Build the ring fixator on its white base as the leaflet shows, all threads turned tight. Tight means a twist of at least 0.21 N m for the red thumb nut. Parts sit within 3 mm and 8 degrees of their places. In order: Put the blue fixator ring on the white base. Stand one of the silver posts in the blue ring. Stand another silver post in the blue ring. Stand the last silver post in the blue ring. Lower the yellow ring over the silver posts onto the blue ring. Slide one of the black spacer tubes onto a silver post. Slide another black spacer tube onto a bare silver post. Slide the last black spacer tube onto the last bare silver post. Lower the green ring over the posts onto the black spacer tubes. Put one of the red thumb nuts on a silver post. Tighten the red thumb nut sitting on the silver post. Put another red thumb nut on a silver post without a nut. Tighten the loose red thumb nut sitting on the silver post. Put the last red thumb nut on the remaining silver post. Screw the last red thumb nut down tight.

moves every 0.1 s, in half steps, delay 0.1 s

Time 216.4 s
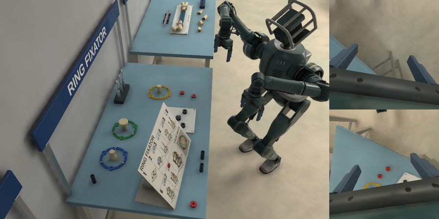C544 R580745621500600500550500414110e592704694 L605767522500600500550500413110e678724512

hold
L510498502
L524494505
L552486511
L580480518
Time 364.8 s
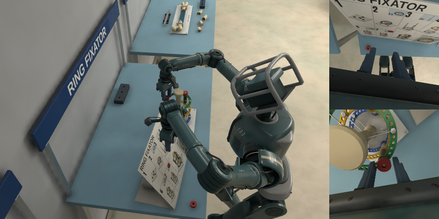C544 R495767553500600500452500412037e562723585 L499735443500600499534501594036e532691377

R500500500500386500500
R500502500500388500500
R500500500502438499463
R500500500502530499500
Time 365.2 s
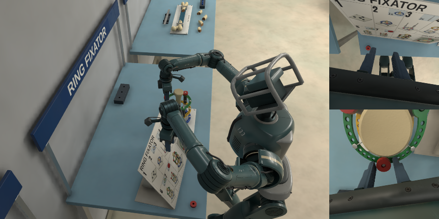C544 R495767553500600500520500402032e562725586 L499735443500600499534501594036e533691377

R500500500500596500500e502490499
R500500500498620501500
R500500500500622500500
R499500498500622500500
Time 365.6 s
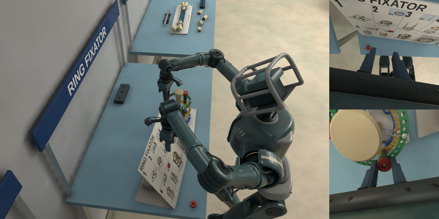C544 R495767553500600500445500416028e562723585 L499735443500600499534501594036e533691377

R499500498501622502500e502490499
R500500500501622502500
R500500500500622503500
R500500500500622503500
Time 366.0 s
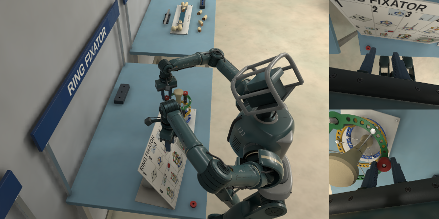C544 R495767553500600500400500501028e562722585 L499735443500600499534501594036e532691377

R500500500500622503500e500488497
R500500500501622502500
R500500500501622502500
R500500500501622502500
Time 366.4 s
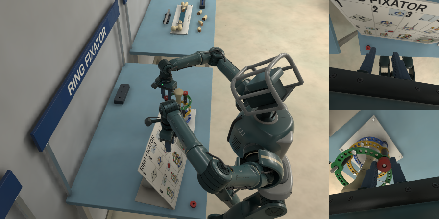C544 R495767553500600500430500571028e563720585 L499735443500600499534501594036e533691377

R500500500501622502500e504488499
R500500500501620502500
R500500500501622502500
R500500500501622502500
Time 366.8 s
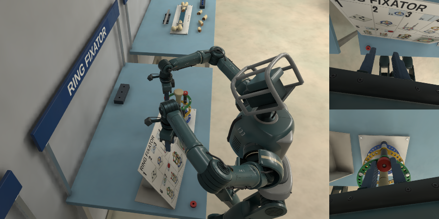C544 R495767553500600500511500599028e563718585 L499735443500600499534501594036e533691377

R500500500501622502500e503488497
R500500500500622500500
R500500500500622500500
R500500500500622500500
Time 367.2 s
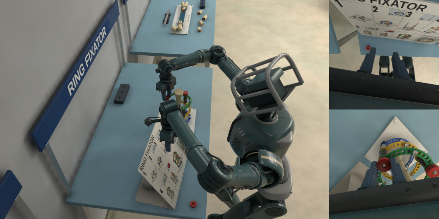C544 R495768553500600500585500553028e564716584 L499735443500600499534501594036e533691377

R500500500500620500500e502484496
R500500500500620500500
R500500500501622502500
R500500500501622502500
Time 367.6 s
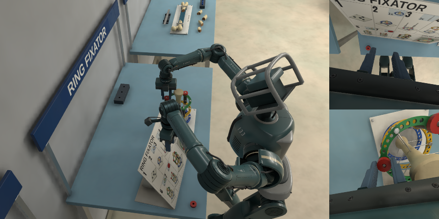C544 R495768553500600500591500458028e564714583 L499735443500600499534501594036e532691377

R500500500500570500510
R500500500500474500509
R500500500500404500500
R500500500500380500500e498506501
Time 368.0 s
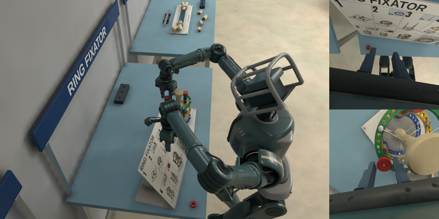C544 R495768553500600500595500470037e564714584 L499735443500600499534501594036e532691377

R500500500500378500500
R500500500500378500500
R500500500500378500500
R500500500500380500500
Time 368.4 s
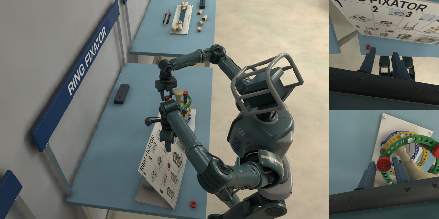C544 R495767553500600500583500556037e564716584 L499735443500600499534501594036e532691377

R500500500500380500500e498506501
R500500500500378500500
R500500500500378500500
R500500500502378499500
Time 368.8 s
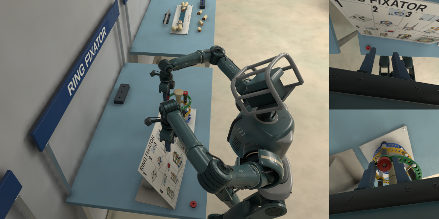C544 R495768553500600500498500600037e563718585 L499735443500600499534501594036e533691377

R498500501502378499500
R500500500500378500500e498506501
R500500500499378498500
R500500500499378498500
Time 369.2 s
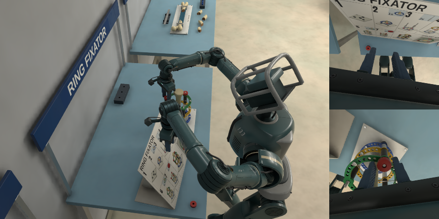C544 R495767553500600500428500570037e563720585 L499735443500600499534501594036e532691377

R500500500500378500500e497504500
R500500500500378500500
R500500500500378500500
R500502500500378500500
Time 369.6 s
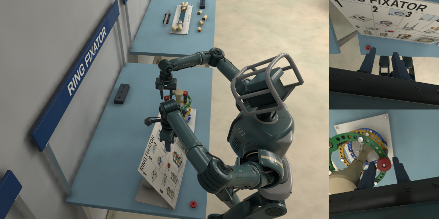C544 R495767553499600500403499477037e563722585 L499735443500600499534501594036e533691377

R500500500500378500500
R500500500502378499500e496502498
R500500500502380499500
R500500500499378498500
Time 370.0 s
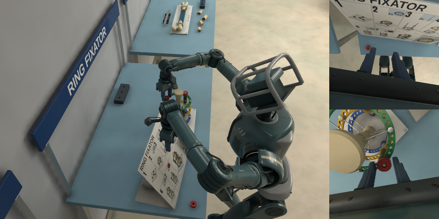C544 R495767553500600500447500415037e562723585 L499735443500600499534501594036e533691377

R500500500499378498500
R500500500500378500500e500500500
R500500500500406500500
R500500500500452500500
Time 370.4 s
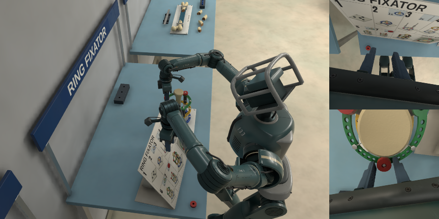C544 R495767553500600499530499405037e562724586 L499735443500600499534501594036e532691377

hold
hold
hold
hold
R500500500500546500463
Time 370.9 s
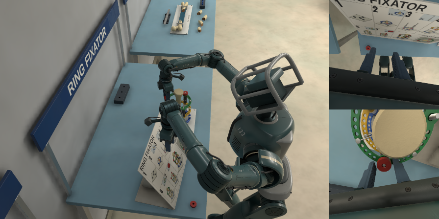C544 R495768553500600499532499405037e562724586 L499735443500600499534501594036e533691377

R500500500500592500500
R500500500500612500500
R500500500500614500500
R500500500500614500500e502490499
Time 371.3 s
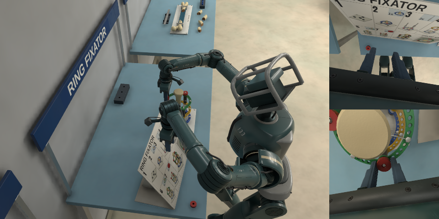C544 R495768553500600500459500409028e562724586 L499735443500600499534501594036e533691377

R500500500501614502500
R500500500501616502500
R500500500500616500500
R500500500500614500500e502492499
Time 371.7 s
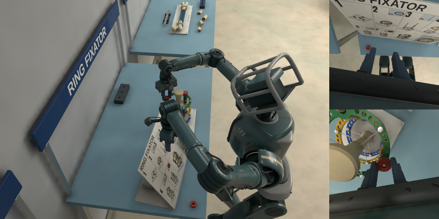C544 R495768553500600500402500479028e563723585 L499735443500600499534501594036e532691377

R500500500500614500500
R500500500500614500500
R500500500501614502500e502492499
R500500500501614502500
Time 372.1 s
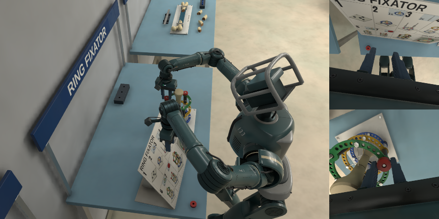C544 R495768553500600500413500549028e563721585 L499735443500600499534501594036e532691377

R500500500500616503500
R500500500500616503500e500488497
R500500500501614502500
R500500500500612500500
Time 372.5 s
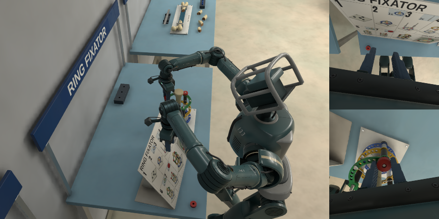C544 R495768553500600500489500599028e563719585 L499735443500600499534501594036e532691377

R500500500500614500500
R500500500501614502500e500490497
R500500500501614502500
R500500500501614502500
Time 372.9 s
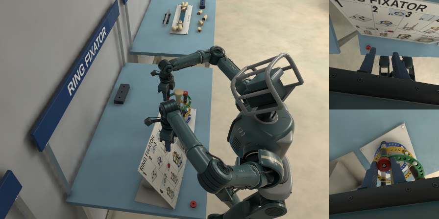C544 R495768553500600500558500581028e564717585 L499735443500600499534501594036e532691377

R500500500500614500500e502486496
R500500500500614500500
R500500500500616500500
R500500500500614500500
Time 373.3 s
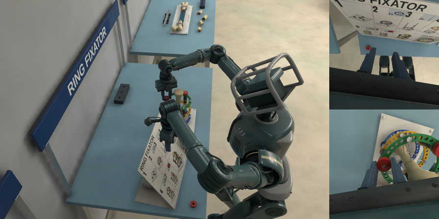C544 R495768553500600500600500501028e564715584 L499735443500600499534501594036e533691377

R500500500500614500500
R500500500500614500500e502486496
R500500500501598502510
R500500500501518502509
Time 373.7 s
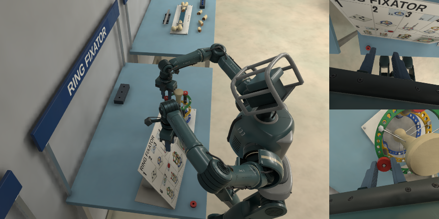C544 R495768553500600500578500437031e564713583 L499735443500600499534501594036e532691377

R500500500500432500500
R500500500499388498500
R498500501500378500500
R500500500500378500500e498506501
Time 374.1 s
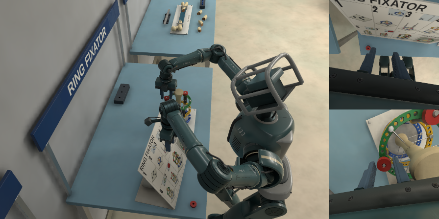C544 R495768553500600500600500498037e564715584 L499735443500600499534501594036e532691377

R500500500502378499500
R500498500500378500500
R500500500500378500500
R500502500500378500500
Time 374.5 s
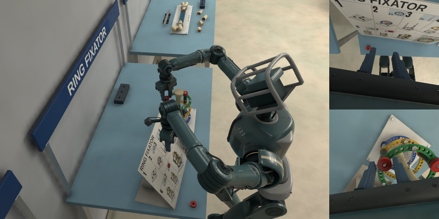C544 R495768553500600500556500583037e564717584 L499735443500600499534501594036e532691377

R500500500502378499500e498506501
R501500502502378499500
R500500500499378498500
R500500500499378498500
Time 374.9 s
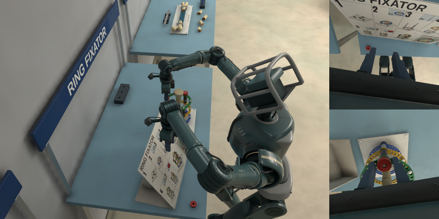C544 R495768553500600500470500595037e563719585 L499735443500600499534501594036e532691377

R500500500500378500500e501504502
R500500500500378500500
R500500500500380500500
R500500500500378500500
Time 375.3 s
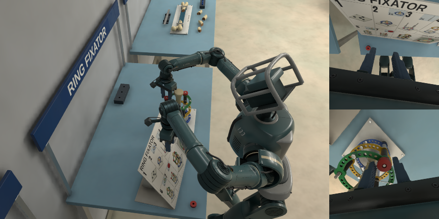C544 R495768553500600500412500547037e563721585 L499735443500600499534501594036e533691377

R500500500500378500500
R500500500502378499500e496502498
R500500500502378499500
R500500500499378498500
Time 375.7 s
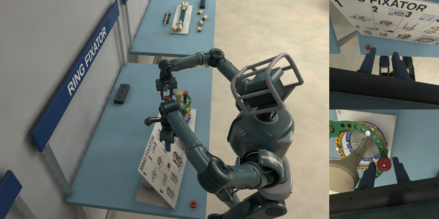C544 R495768553499600500413500451037e563722585 L499735443500600499534501594036e533691377

R500502500499378498500
R500500500500380500500e497504500
R500500500500378500500
R500500500500378500500
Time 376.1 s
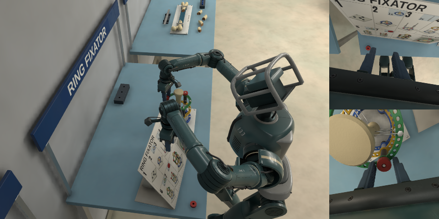C544 R495768553500600500473499404037e562724586 L499735443500600499534501594036e532691377

R500502500502394499463
R500500500502478499500e497494497
R499500498500566500500
R500498500500612500500
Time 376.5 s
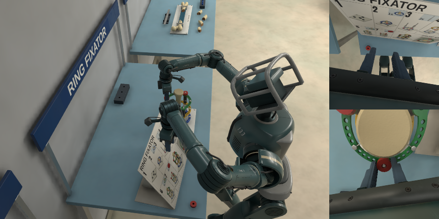C544 R495768553500600500482500402029e562724585 L499735443500600499534501594036e532691377

R500498500500622503500
R500498500501622502500
R500498500500622500500e500488497
R500498500498622501500
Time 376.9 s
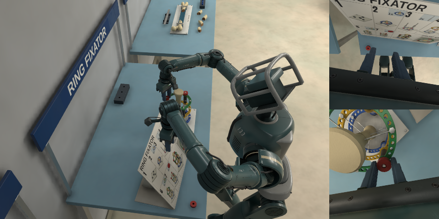C544 R495768553500600500418500443029e562723585 L499735443500600499534501594036e533691377

R500498500500622503500
R500498500501622502500
R500498500501622502500e502490499
R500498500501622502500
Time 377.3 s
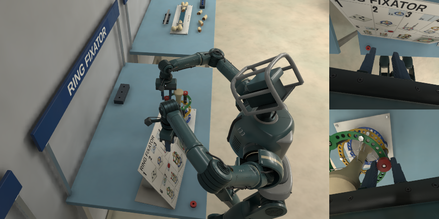C544 R495768553500600500404500529029e563721585 L499735443500600499534501594036e533691377

R500498500501622502500
R500498500500622503500e502492499
R500498500500622503500
R500498500501622502500
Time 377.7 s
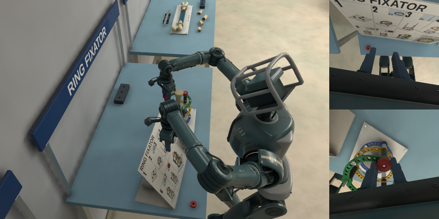C544 R495768553500600500472500596029e563720585 L499735443500600499534501594036e532691377

R500498500501622502500e503486497
R500498500501622502500
R500498500500622500500
R500498500500622500500
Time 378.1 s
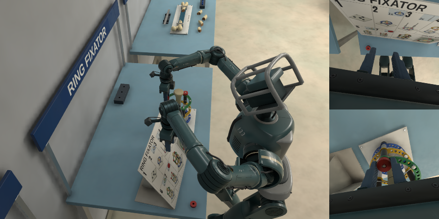C544 R495768553500600500548500588029e564718585 L499735443500600499534501594036e533691377

R500498500500622500500e502486496
R500498500500622500500
R500498500501622502500
R500498500501622502500
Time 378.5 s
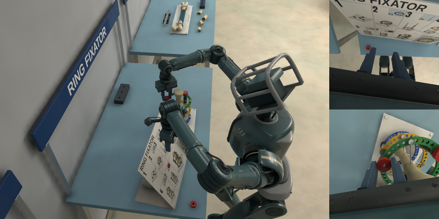C544 R495768553500600500598500518029e564716584 L499735443500600499534501594036e533691377

R500498500500622500500
R500498500500622500500e502484496
R499498498501614502500
R500498500501572502500
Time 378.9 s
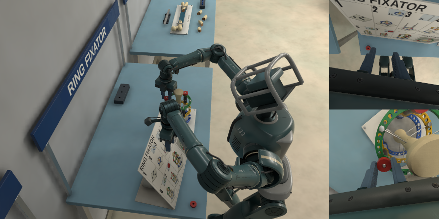C544 R495768553501600500577500436029e564713583 L499735443500600499534501594036e532691377

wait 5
R499496498
hold
hold
R500496500500452500510
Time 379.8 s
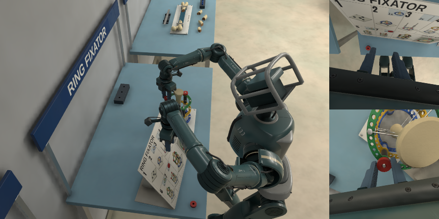C544 R495768553501600500569500428029e564713583 L499735443500600499534501594036e532691377

R500496500500402500508
R500500500500382500500
R500502500500380500500e500508503
R500502500500380500500
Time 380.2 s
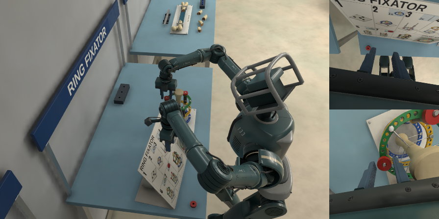C544 R495768553500600500600500497037e564715584 L499735443500600499534501594036e532691377

R500500500500380500500
R500500500502378499500
R501502502502378499500
R500500500500380500500e501504502
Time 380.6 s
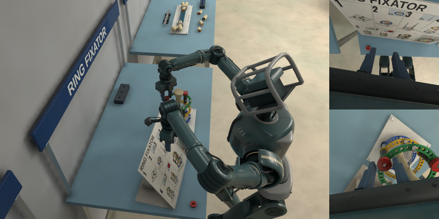C544 R495768553500600500565500576037e563718584 L499735443500600499534501594036e532691377

R500500500499380498500
R500500500500380500500
R500502500500380500500
R500500500500378500500
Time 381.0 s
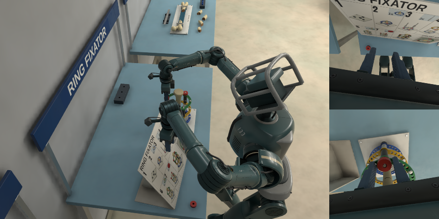C544 R495768553500600500483500599037e563719585 L499735443500600499534501594036e533691377

R500500500502378499500e501504502
R500500500502378499500
R500500500500380500500
R500500500499380498500
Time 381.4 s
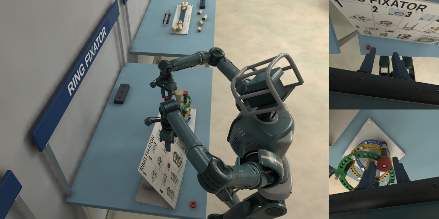C544 R495768553500600500413499549037e563721585 L499735443500600499534501594036e533691377

R500500500499378498500
R500500500500378500500e500500500
R500500500500380500500
R500500500502380499500
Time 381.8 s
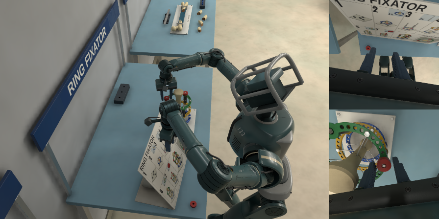C544 R495768553500600500411500454037e563722585 L499735443500600499534501594036e532691377

R500500500502380499500
R500500500500380500500
R500500500499380498500
R500500500499378498500e500502500
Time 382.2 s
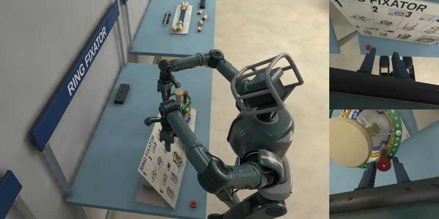C544 R495768553500600500479500402037e562724586 L499735443500600499534501594036e533691377

R500500500500394500463
R500500500501478502500
R502500499500566500500
R500500500500612500500
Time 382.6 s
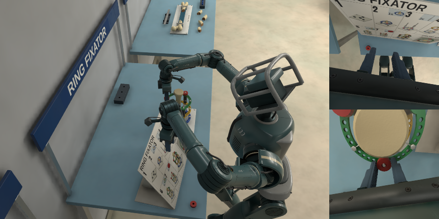C544 R495768553500600500488500401029e562724586 L499735443500600499534501594036e533691377

R500500500500622500500e502490499
R500500500500622500500
R500500500500622500500
R500500500500622500500
